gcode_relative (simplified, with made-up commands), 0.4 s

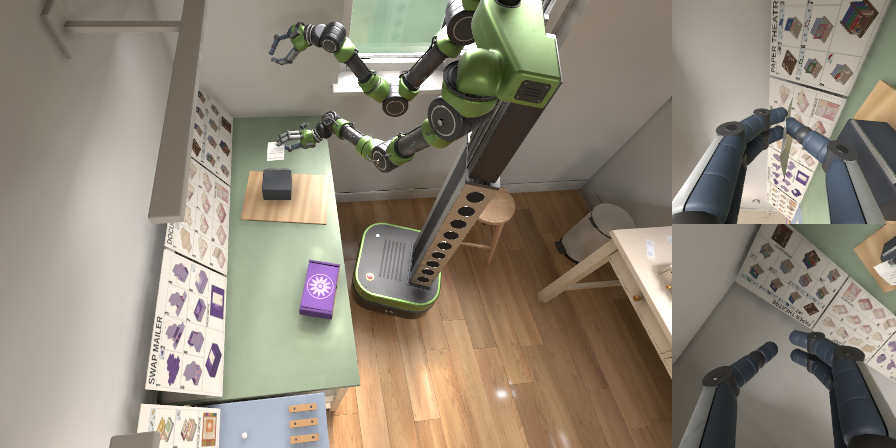R 705 -159 500, 75 27 -61, -62 63 -48, 13, tips 0 -16 145, 12 14 146, -12 14 146. L 660 -12 205, 89 46 0, 0 0 -100, 0, tips 0 7 144, 12 -5 146, -12 -5 146. Base. Camera 273 1041 1387, 6 -52 -85, -98 -21 6

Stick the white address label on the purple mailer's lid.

T1 G91 G1 X0.0 Y-2.0 Z-0.6 A0.0 B0.0 C0.0 S12.7
T2 G91 G1 X0.2 Y-1.9 Z-0.2 A0.0 B0.0 C0.0 S0.5
M100 (base) -1.6 10.8 0.3
